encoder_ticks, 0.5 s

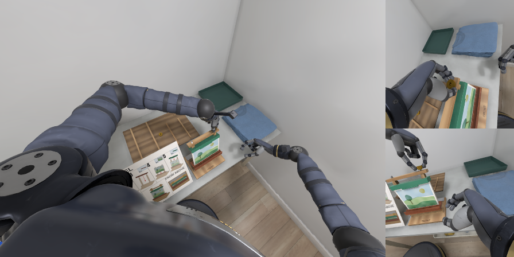R joints 28 33 -39 69 104 -60 -24, 498 -123 944, -44 62 -65, 82 58 0, 25, tips 16 27 124, 23 68 126, 7 67 125, -10 40 66, -22 39 60. L joints 71 35 -93 108 42 -70 90, 516 68 1041, -12 -17 -98, -99 -7 13, 20, tips 16 -30 124, 23 -65 125, 6 -65 125, -10 -40 62, -21 -39 56. Torso joints 886. Base. Head 22 55. Camera 116 28 1586, 53 21 -82, 38 -93 0
2363,2420,1599,2829,3234,1363,1774,25,16,27,124,23,68,126,7,67,125,-10,40,66,-22,39,60,2855,2448,992,3276,2524,1252,3068,20,16,-30,124,23,-65,125,6,-65,125,-10,-40,62,-21,-39,56,886,0,0,2048,2299,2673

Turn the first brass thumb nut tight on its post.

2363,2420,1599,2827,3234,1362,1773,25,16,27,124,23,68,126,7,67,125,-10,40,66,-21,39,60,2914,2531,907,3231,2729,1628,2541,19,16,-29,124,24,-65,124,6,-66,125,-10,-40,60,-21,-39,55,886,0,0,2048,2297,2674
